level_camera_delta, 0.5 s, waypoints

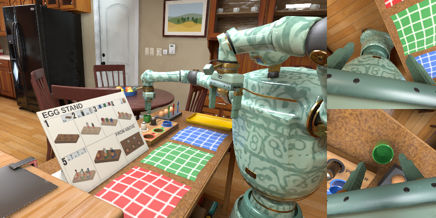R -85 389 1320, 1 100 -1, -28 1 96, 70. L 203 189 681, 0 100 0, -37 0 93, 110. Base. Camera 1252, 1 28 96, 100 -4 0

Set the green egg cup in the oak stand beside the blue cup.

R498546503501500500497 L500500500 B500500500
